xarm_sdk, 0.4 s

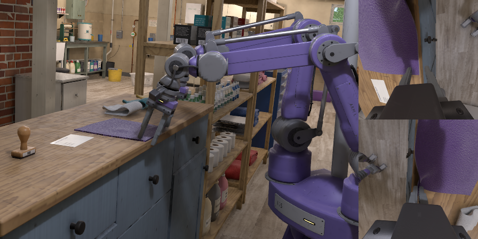R 388 -331 1052, 14 -15 -98, 69 -69 20, 3. L 512 -191 1039, 23 -23 -95, -67 66 -33, 34. Camera 1070 1073 1381, -45 -87 -20, -89 45 8
right.set_servo_cartesian([387.6, -330.5, 1052.5, 168.2, 0.3, 45.1])
right.set_gripper_position(35)
left.set_servo_cartesian([512.4, -191.0, 1039.5, -160.9, -0.3, -134.6])
left.set_gripper_position(366)

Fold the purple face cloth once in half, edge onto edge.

right.set_servo_cartesian([382.9, -325.3, 1053.0, 168.4, 0.4, 45.0])
right.set_gripper_position(0)
left.set_servo_cartesian([506.8, -184.2, 1032.6, -143.8, -0.1, -134.6])
left.set_gripper_position(361)
